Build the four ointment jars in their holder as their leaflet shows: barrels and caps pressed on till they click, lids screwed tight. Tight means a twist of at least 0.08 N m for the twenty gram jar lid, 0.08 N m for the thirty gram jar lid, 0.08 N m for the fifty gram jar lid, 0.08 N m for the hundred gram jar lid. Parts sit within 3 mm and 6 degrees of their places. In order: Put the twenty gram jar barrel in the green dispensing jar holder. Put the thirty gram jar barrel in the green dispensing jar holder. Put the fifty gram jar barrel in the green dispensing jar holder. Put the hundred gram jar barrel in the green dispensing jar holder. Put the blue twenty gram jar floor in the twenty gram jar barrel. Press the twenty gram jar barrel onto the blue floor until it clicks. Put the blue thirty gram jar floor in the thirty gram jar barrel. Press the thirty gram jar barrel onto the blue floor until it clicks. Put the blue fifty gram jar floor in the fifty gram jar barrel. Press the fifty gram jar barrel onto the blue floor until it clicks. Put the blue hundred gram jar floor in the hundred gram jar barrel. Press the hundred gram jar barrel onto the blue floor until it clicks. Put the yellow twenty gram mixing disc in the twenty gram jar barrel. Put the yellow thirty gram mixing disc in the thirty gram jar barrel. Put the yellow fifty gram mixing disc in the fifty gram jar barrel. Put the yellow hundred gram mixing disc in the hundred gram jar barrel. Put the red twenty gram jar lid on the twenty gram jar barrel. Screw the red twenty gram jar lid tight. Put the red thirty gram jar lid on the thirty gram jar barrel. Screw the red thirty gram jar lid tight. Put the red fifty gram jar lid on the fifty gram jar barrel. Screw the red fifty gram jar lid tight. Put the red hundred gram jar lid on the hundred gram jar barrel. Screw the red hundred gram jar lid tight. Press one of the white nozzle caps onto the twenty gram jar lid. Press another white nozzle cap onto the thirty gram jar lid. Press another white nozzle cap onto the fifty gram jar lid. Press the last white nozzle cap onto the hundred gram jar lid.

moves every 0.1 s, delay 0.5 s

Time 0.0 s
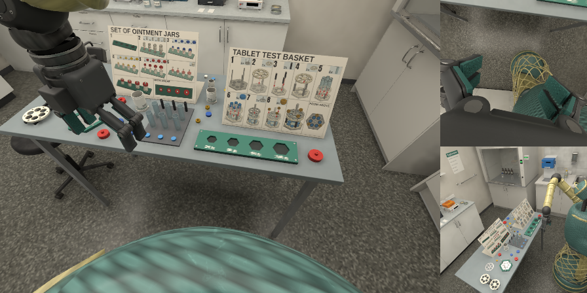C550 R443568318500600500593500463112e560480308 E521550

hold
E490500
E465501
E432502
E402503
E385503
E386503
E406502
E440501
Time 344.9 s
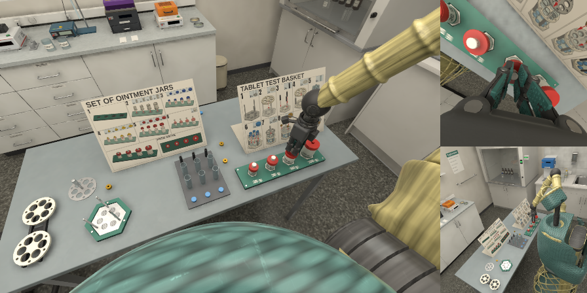C551 R572652373500600502572499569013e621493330 E480551

R500499499500500500521
hold
R500500499
hold
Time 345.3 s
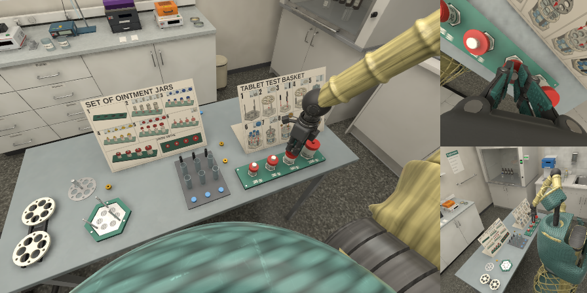C551 R572652373499600502572499569013e622494328 E480551

R499500500
hold
hold
hold
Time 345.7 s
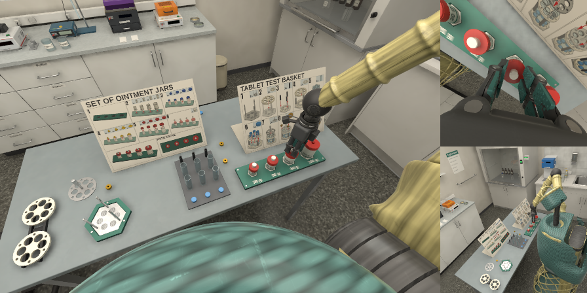C551 R573652373499600502572499569034e623494329 E480551

R499497500
R499493501
R500485504500501499500
R501478508e507494486
R501470515499501500500e512496482
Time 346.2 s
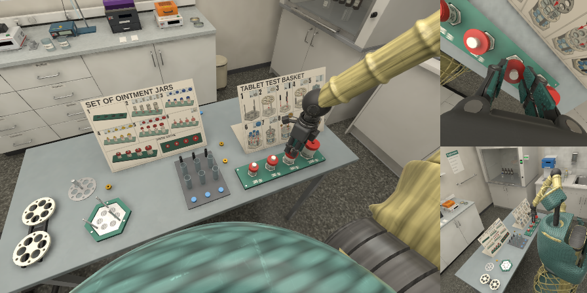C551 R573652373499600502572499569034e623494329 E480551

R501465522499502500500e511496482
R502462530499502499500e508497486
R502462534498502499500e505499492
R502463538498502499500e502500498
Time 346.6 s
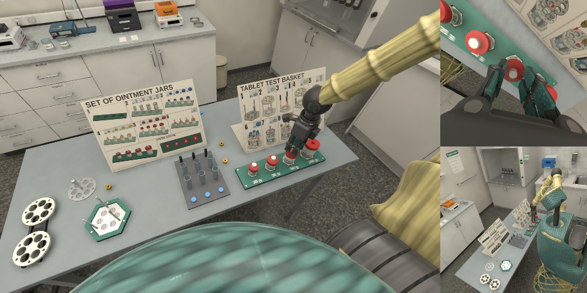C551 R573646375500600502573499569034e624491324 E480551

R503465540499503499500e499500503
R504467541499503499500e496500506
R504468542499503499500e492501510
R502470543499503499500e489502514
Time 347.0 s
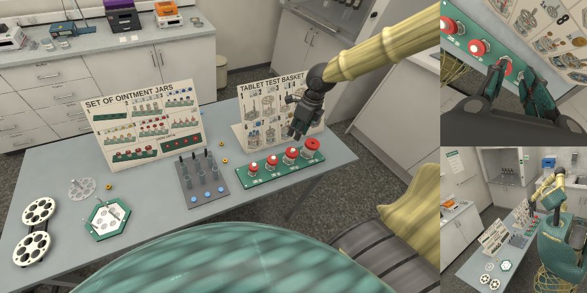C551 R574632385500600500574500567034e628490318 E480551

R502470544499502499500e487502517
R503473545499502499500e484502520
R503476546499503499500e481504523
R503480548499503499500e479507526
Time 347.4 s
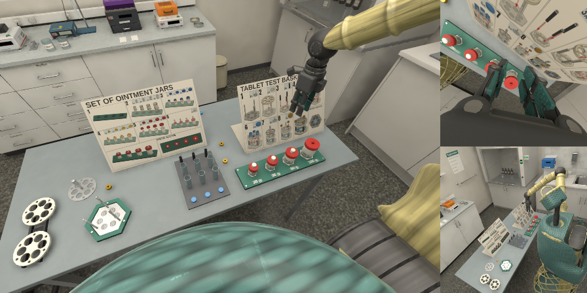C551 R575617403501600498577501563034e626490320 E480551

R504485549499503499500e478510529
R504494550499503498500e476514532
R505503549500503498500
R506514546500503499500
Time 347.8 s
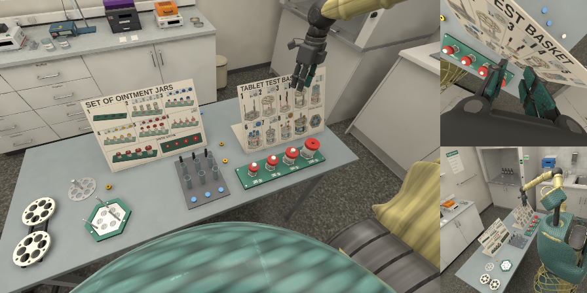C551 R577603425502600495580501560034e620492329 E480551

R508523542500503499500
R510532536500503499500
R511539530500503498500
R512545523500503498500e489535525
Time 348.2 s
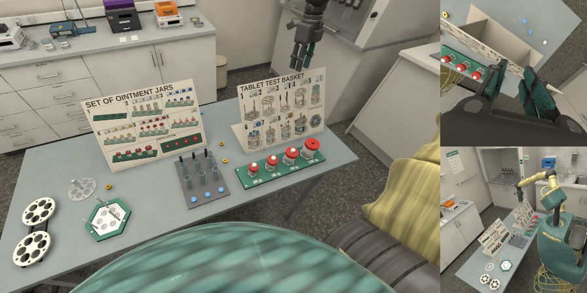C551 R579599444503600492582502557034e609498344 E480551

R512547519500502499500e492537523
R513549515500502499500e493536520
R513550512500503499500e493536518
R513551509500503498500e494536515
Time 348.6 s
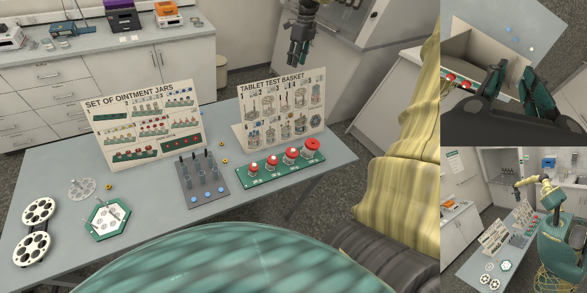C551 R583612463504599490585502552034e600512358 E480551

R512551506500502498500
R510548503500502499500
R509544501
R506535499501501499500
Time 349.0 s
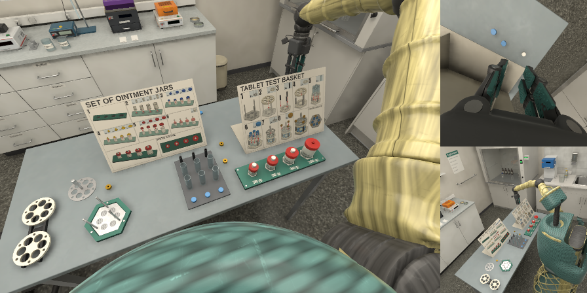C551 R588631470505599488587502550034e596528368 E480551

R504526499
R501515499
R500508499
hold
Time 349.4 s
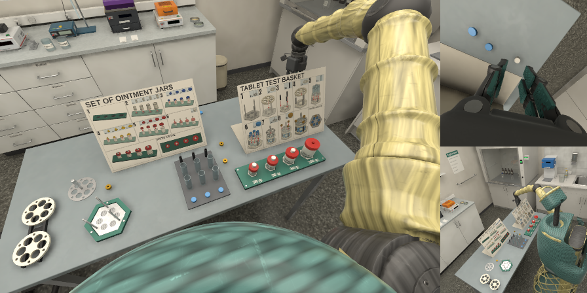C551 R593652473506599486589501546034e593543373 E480551

R500500499
hold
hold
R499503499
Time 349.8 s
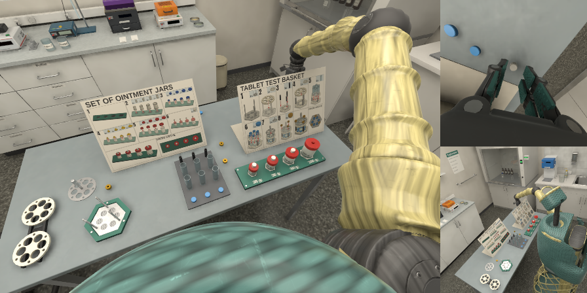C551 R595663473506599487589500546034e592548375 E480551

R499507499
R499511499
R499513499
R499512498
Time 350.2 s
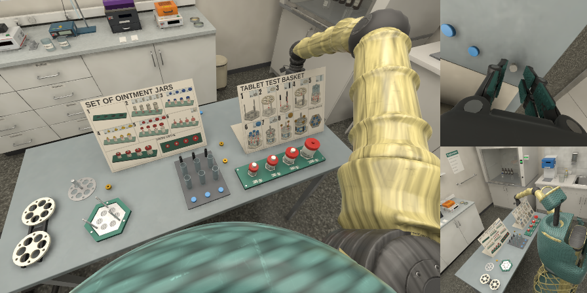C551 R595663473507599487589500546034e592548375 E480551

R499508499
hold
hold
R499499499500500500466
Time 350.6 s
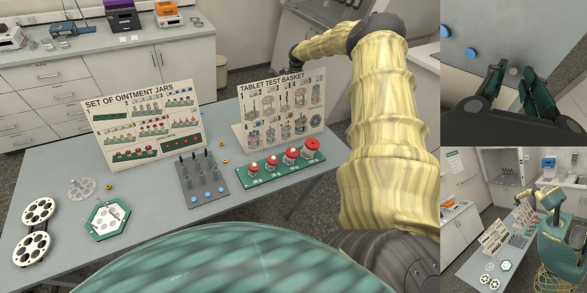C551 R595669473507599487589500546034e592551375 E480551

hold
hold
hold
hold
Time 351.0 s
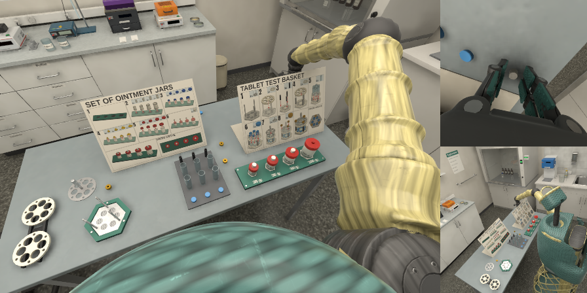C551 R594670473507599487589500546034e591553376 E480551

hold
hold
hold
R499496499
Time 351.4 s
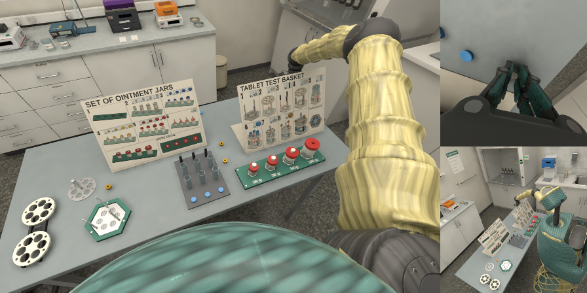C551 R594670473506599487589500546013e591553376 E480551

R499492499
R499483500
R498474500
R496464499e506479495
R494456499
R493450498
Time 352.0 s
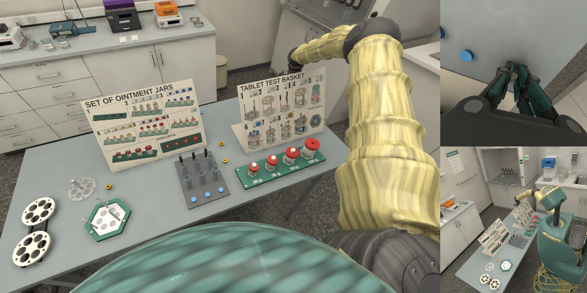C551 R594669472506599487589500546013e591552375 E480551

R492448495499499500500
R492447493
R493448491e506468486
R493448488499499500500e508468484
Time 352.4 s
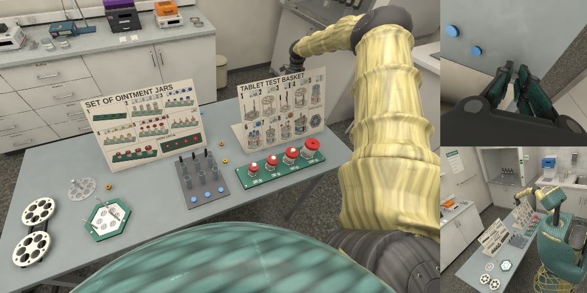C551 R593657473506599487589500546013e594542373 E480551

R493449486e508467482
R493450481e509466480
R495453477e511466477
R497458470499499500500e515467473
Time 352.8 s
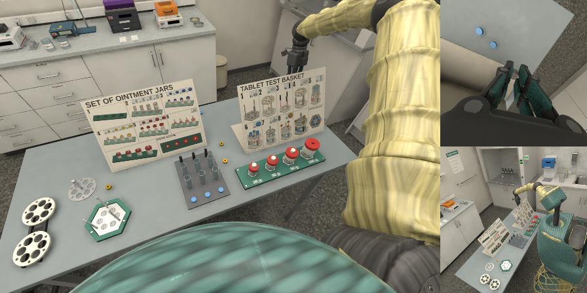C551 R590632470507599487588500547013e596527367 E480551

R498465464e518468470
R499475458499499500500e521471468
R500485454e523475467
R501498451499499500500e525481467
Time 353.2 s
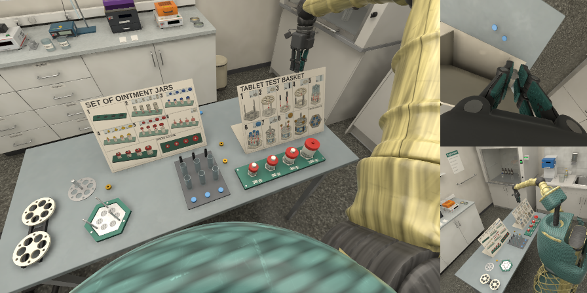C551 R588613464507599487588500548013e600511358 E480551

R503508450e525486469
R504516451e523491472
R504522452499499500500e522494475
R503526453e520496478
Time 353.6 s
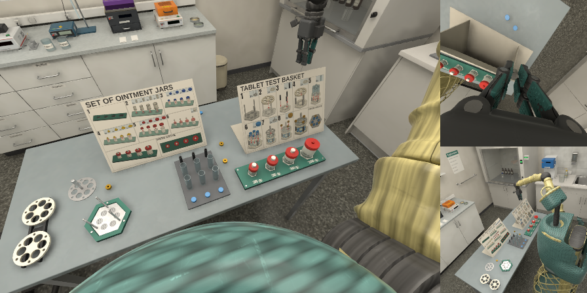C551 R587600447507599488587500549013e610498343 E480551

R503527454e517498480
R503529455e515500483
R503530457499499500500
R503532459
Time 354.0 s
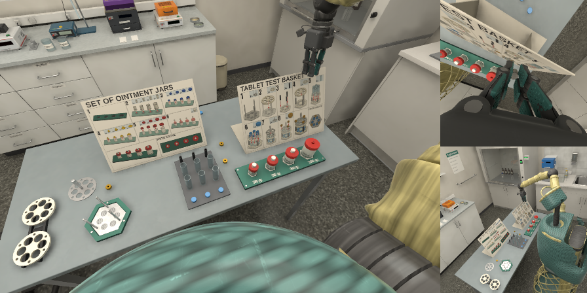C551 R589605423508599488586499550013e620493330 E480551

R503534462e510504493
R502535467
R502534473500499500500
R501529481e503507505
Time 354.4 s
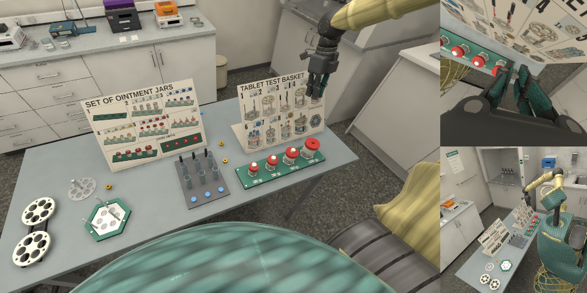C551 R590618404508599488586500551013e627492322 E480551

R500522487
R500514492
R500507497
R499503500
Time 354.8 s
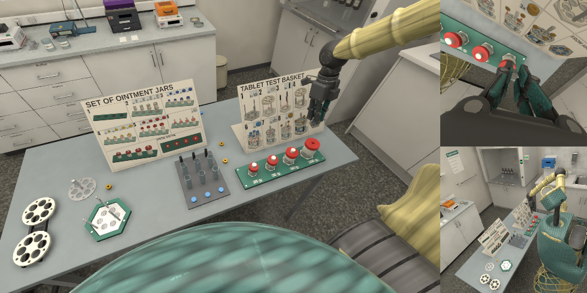C551 R592632391508599487586500551013e629494321 E480551

R499502500
hold
hold
hold
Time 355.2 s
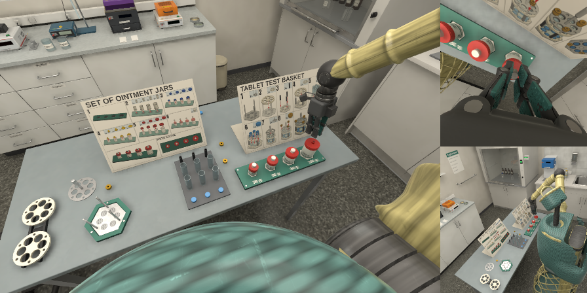C551 R592641386508599487585500552013e630496323 E480551

hold
R499500500
hold
hold
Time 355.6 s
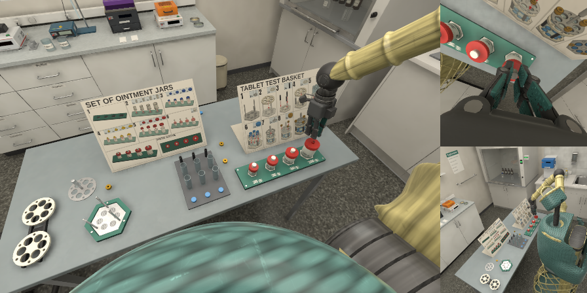C551 R592642386508599487585500552013e630496323 E480551

hold
R500501498
R501502497
R502503495
R503503494
R504503494
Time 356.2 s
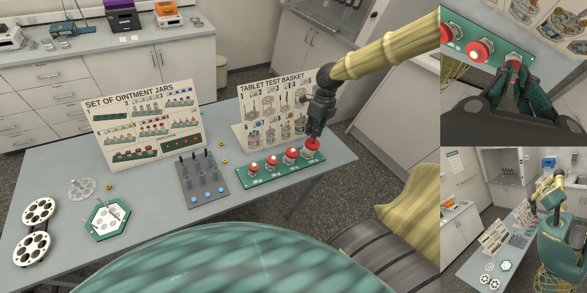C551 R592642386508599487585500552013e630496323 E480551

R503503494499500500500
R502503495
R501504497
R501504498
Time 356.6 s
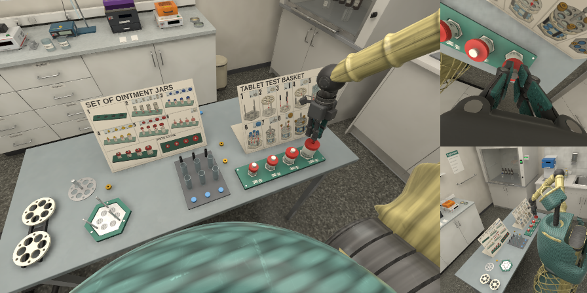C551 R593644384508599487585500552013e630496323 E480551

R500503499e502503501
R499505499e502505503
R499509499e500505505
R499510500e499505506
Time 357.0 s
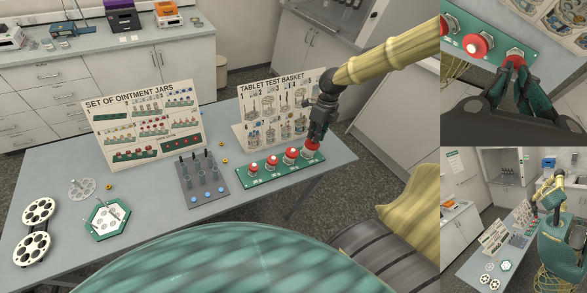C551 R594646382508599486585500552013e630497323 E480551

R499509500e500505505
R500508499
hold
hold
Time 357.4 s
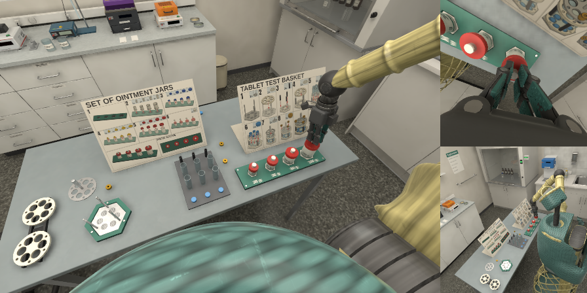C551 R594648382508599486585500552013e631499324 E480551

R500503499
R500498499
R500497499
hold
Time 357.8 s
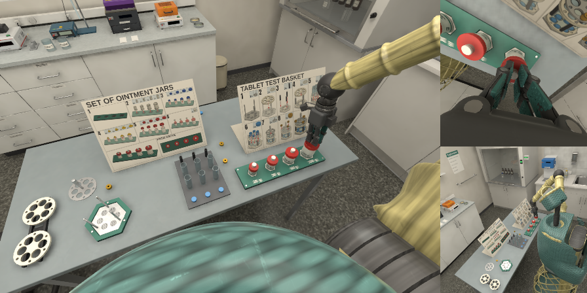C550 R595649383508599487585500552013e631499326 E480551

hold
R500498499500500499521
R500499499
R499500499
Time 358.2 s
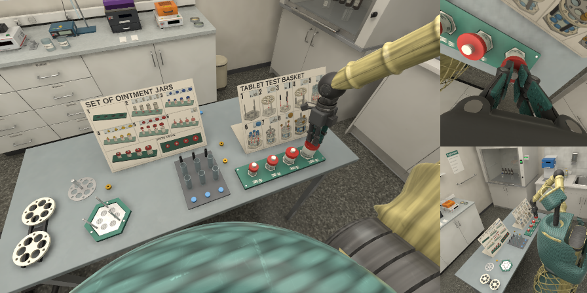C551 R594648382508599487585500552013e631498324 E480551

hold
R499500501
hold
hold
hold
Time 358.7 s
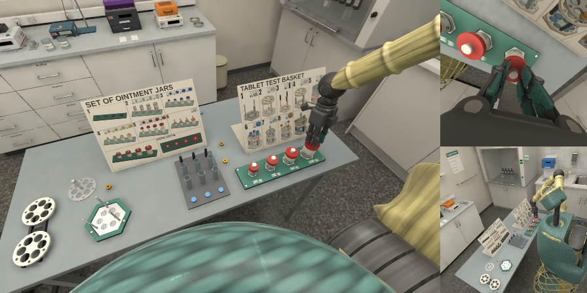C551 R595648382508599487585500552034e630498325 E480551

R499497499
R499494499500500500503
R499488500e504496491
R500481500500500500513
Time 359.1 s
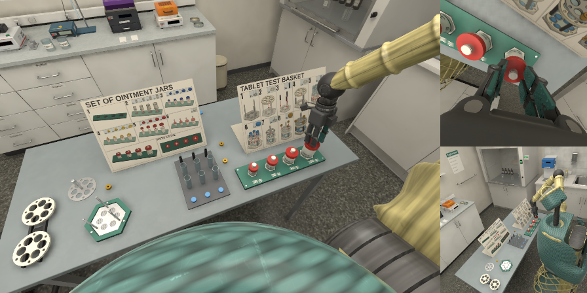C551 R594648382508599487585500552034e630498325 E480551

R500473499e497483485
R499466499500500500514e483470486
R499463500e471462488
R499464500500500500509e468463488
R499469500e472470490
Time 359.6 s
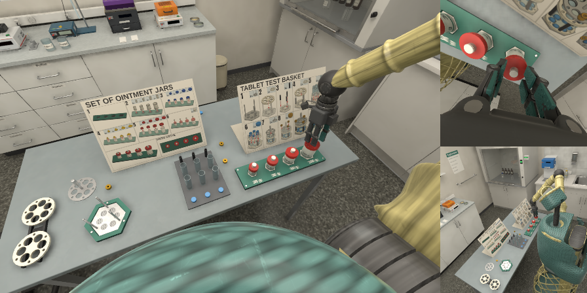C551 R594643382508599487585500552047e631496321 E480551

R500477500e476477493
R501486500e481485497
R500493500e487492499
R499497500
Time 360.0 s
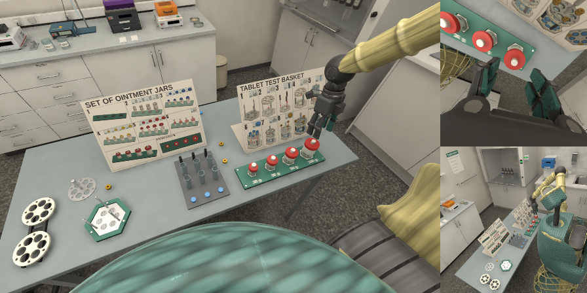C551 R594630382508599487585500552064e620481315 E480551

hold
hold
hold
hold
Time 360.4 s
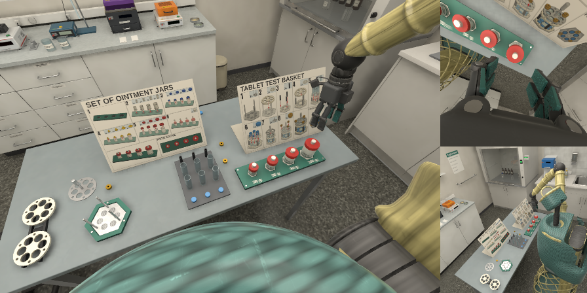C551 R595621382508599487585500552068e612474313 E480551

R499499500
hold
hold
hold
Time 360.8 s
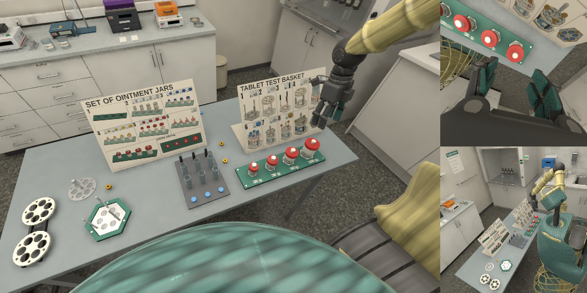C551 R594621382508599487585500552068e612474313 E480551

hold
hold
hold
hold
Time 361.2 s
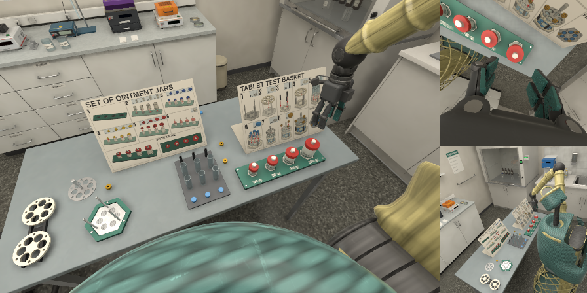C551 R594621382508599487585500552068e612474313 E480551

hold
hold
hold
hold
